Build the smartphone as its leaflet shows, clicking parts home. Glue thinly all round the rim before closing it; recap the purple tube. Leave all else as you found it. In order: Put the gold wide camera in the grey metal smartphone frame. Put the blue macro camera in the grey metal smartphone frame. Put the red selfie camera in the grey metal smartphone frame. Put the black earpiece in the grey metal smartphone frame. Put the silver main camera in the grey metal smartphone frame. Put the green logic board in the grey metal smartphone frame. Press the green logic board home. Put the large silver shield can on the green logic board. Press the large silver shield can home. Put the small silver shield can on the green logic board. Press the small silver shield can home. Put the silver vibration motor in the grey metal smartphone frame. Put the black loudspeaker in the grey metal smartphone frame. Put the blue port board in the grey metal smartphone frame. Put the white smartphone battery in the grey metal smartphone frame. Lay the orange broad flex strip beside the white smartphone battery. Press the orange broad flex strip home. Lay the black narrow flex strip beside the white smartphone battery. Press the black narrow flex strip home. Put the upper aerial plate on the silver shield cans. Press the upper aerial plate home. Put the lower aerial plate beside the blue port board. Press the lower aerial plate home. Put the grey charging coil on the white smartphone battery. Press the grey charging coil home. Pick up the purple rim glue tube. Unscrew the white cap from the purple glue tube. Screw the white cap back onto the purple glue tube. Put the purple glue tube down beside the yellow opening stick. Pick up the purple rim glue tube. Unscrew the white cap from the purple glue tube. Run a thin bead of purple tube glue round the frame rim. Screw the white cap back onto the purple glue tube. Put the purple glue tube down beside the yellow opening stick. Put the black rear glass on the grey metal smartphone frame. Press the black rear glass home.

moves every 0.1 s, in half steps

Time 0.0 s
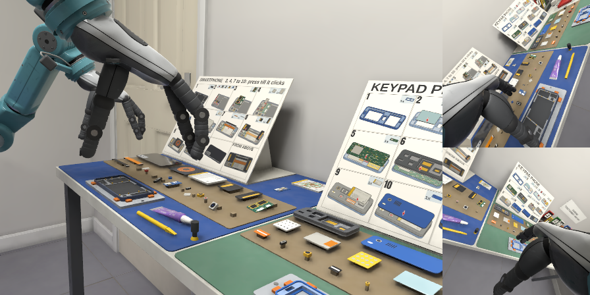C512 R479523346500600500597500525096t515488623i521606624m504606625e466485268 L441535437500600500403500475096t515512623i521394624m504394625e368535450

hold
B503501505
B511505517
B522510532
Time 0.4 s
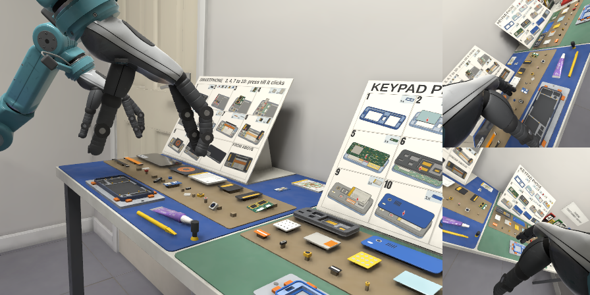C512 R482522352500600500596500528096t515488623i521606624m504606625e469485271 L440534442500600500404500472096t515512623i521394624m504394625e368535451

B532515547
B540519559
B545522566
B547523569
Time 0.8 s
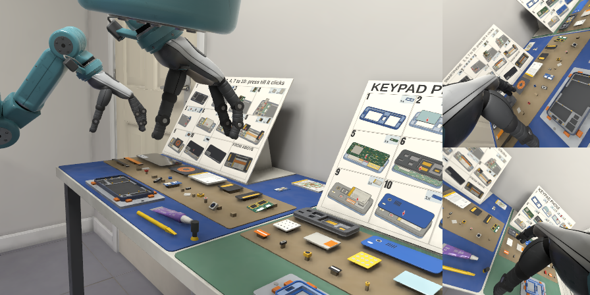C512 R493523387500600500589500545096t515488623i521606624m504606625e493485302 L436534468500600500411500455096t515512623i521394624m504394625e363535463

B545523568
B541521562
B535517553
B527513540
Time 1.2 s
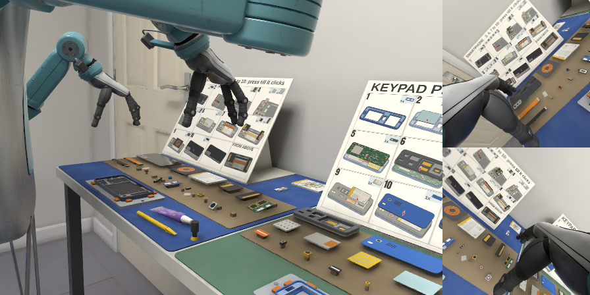C512 R497523423500600500580500560096t515488623i521606624m504606625e513485342 L427535493500600500420500440096t515512623i521394624m504394625e355535475

B517508525
B506503510
hold
hold
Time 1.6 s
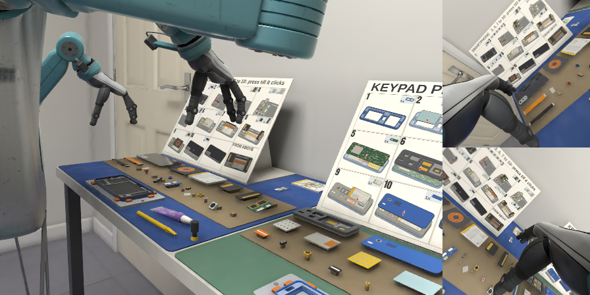C512 R497522428500600500578500563096t515488623i521606624m504606625e517485352 L425534496500600500422500437096t515512623i521394624m504394625e353535478

hold
hold
hold
hold
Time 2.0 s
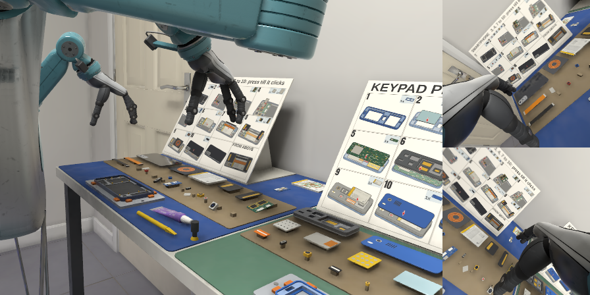C512 R497523429500600500578500563096t515488623i521606624m504606625e517485351 L425534496500600500422500437096t515512623i521394624m504394625e353535477

R500498500 L500498500
R500486500e492518501 L500488500e494482505
R498468500e480526502 L500470500e487460507
R498454498e474520503 L498454498e485444510
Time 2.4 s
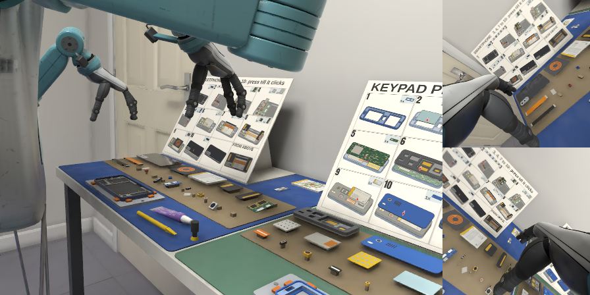C512 R497518429500600500578500563096t515488623i521606624m504606625e515487352 L425530496500600500422500437096t515512623i521394624m504394625e352532479

R498450498e472510505 L498448498e489440511
R500452500e473508507 L500450500e491442511
R502460502e471508507 L502458502e488446505
R502476502e468514505 L502474502e484456500
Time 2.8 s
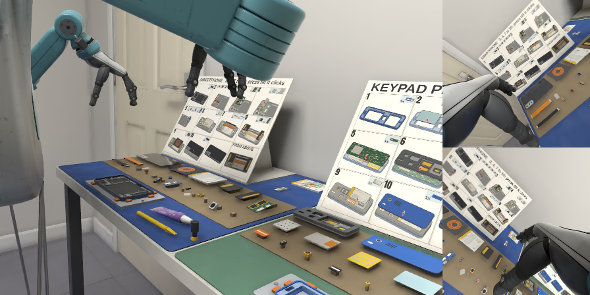C512 R497508429500600500578500563096t515488623i521606624m504606625e509489353 L425520496500600500422500437096t515512623i521394624m504394625e350519481

Re476524504 L500492500e486474499
R500502500
hold
hold
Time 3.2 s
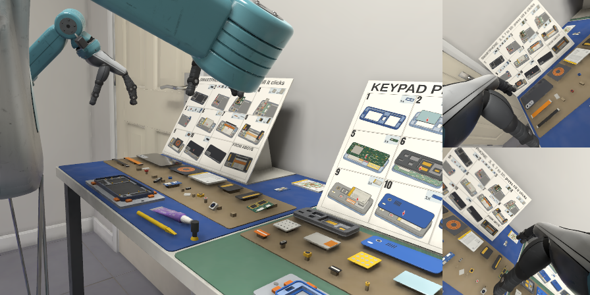C512 R497508429500600500578500563096t515488623i521606624m504606625e506492353 L425520496500600500422500437096t515512623i521394624m504394625e348516481

hold
hold
Ri499500500m500496500
Ri497500500m500476497
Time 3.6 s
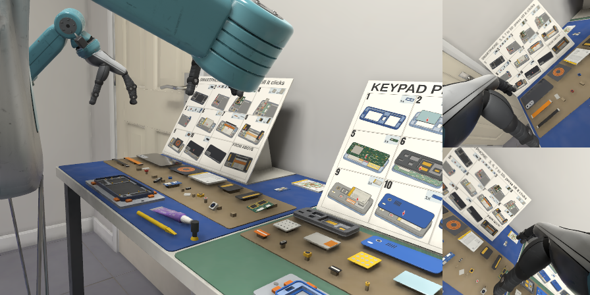C512 R497508429500600500578500563096t515488623i521606624m504604625e506492354 L425520496500600500422500437096t515512623i521394624m504394625e348516481

Ri496500500m501449480
Ri495500500m502445456
Rm502465456
Rm501487473
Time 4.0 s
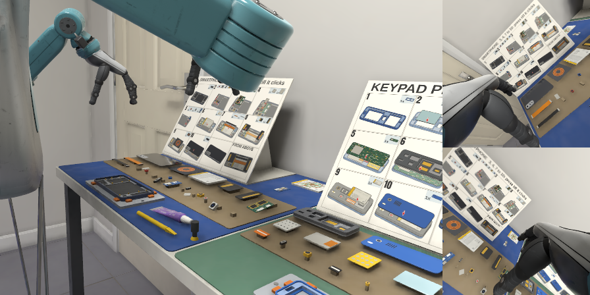C512 R497508429500600500578500563072t515488623i516605624m506545582e506492354 L425520496500600500422500437096t515512623i521394624m504394625e348516481

hold
Rm500499495
hold
hold
